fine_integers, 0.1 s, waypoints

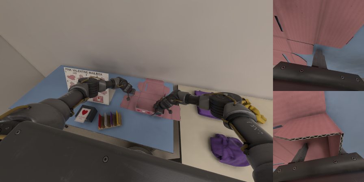R 507 -49 16, 4 34 -94, -100 3 -3, 73. L 661 202 15, 44 -1 -90, 3 100 0, 0. Base. Camera 117 17 774, 60 14 -79, 23 -97 0
50696,-4898,1595,-19939,20389,3202,7296,66061,20207,1519,404,26803,-74,0,0,0,0

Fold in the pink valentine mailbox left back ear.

50886,-4850,518,-20093,20514,3485,7414,66281,20226,1200,357,26839,-204,13,2,0,-3
